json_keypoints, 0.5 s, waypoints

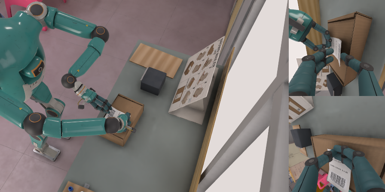R 662 -36 85, 8 57 -82, -4 -82 -57, 0, tips 0 -8 144, 12 0 144, -12 -1 143. L 547 -27 108, 84 -6 -53, -53 4 -85, 16, tips 0 18 145, 12 -16 147, -12 -16 146. Base. Camera 903 -637 1358, -14 52 -84, 93 36 6
{"right": {"points": [652.5, -104.3, 183.3, 662.2, -28.2, 90.6, 661.3, -44.6, 79.2], "thumb": [0.0, -7.8, 144.4], "index": [11.5, -0.2, 143.9], "middle": [-11.5, -0.9, 143.0]}, "left": {"points": [446.1, -19.3, 172.4, 537.5, -26.1, 92.9, 556.9, -27.5, 123.7], "thumb": [0.0, 17.5, 145.1], "index": [11.5, -16.2, 146.8], "middle": [-11.5, -15.8, 146.4]}, "base": [0.0, 0.0, 0.000]}

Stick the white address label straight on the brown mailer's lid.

{"right": {"points": [652.7, -105.3, 169.2, 661.5, -28.9, 76.6, 660.6, -45.3, 65.1], "thumb": [0.0, -5.1, 143.3], "index": [11.5, 4.9, 146.0], "middle": [-11.5, 6.6, 145.6]}, "left": {"points": [448.9, -19.0, 170.8, 540.3, -25.9, 91.3, 559.6, -27.3, 121.7], "thumb": [0.0, 17.6, 145.1], "index": [11.5, -16.5, 146.8], "middle": [-11.5, -16.4, 146.4]}}
